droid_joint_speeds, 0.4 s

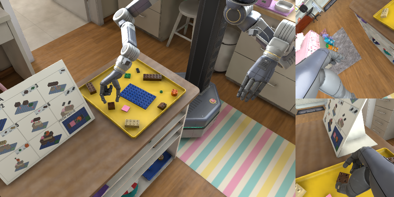R joints 15 59 -75 68 14 -58 112, 686 -20 53, 39 51 -77, 80 -60 0, 25, tips 15 19 125, 15 74 126, 6 44 74, -10 40 66, -22 39 60. L joints 95 66 -46 110 76 -100 -1, 360 436 229, 0 0 -100, -100 0 0, 96, tips 15 12 123, 21 -106 124, 4 -106 125, -13 -107 122, -28 -104 102. Torso joints 431. Base. Camera 1109 572 916, -49 -42 -77, -68 73 3

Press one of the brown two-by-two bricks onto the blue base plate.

[-0.01, 0.00, 0.00, -0.01, 0.00, 0.01, -0.01, 0.75, 0.000, 0.000, 0.000, 0.000, 0.000, 0.000, 0.000, 0.000, 0.000, 0.000, 0.000, 0.000, 0.000, 0.000, 0.000, 0.00, 0.00, 0.00, 0.00, 0.00, 0.00, 0.00, 0.00, 0.000, 0.000, 0.000, 0.000, 0.000, 0.000, 0.000, 0.000, 0.000, 0.000, 0.000, 0.000, 0.000, 0.000, 0.000, 0.000, 0.000, 0.000, 0.000]
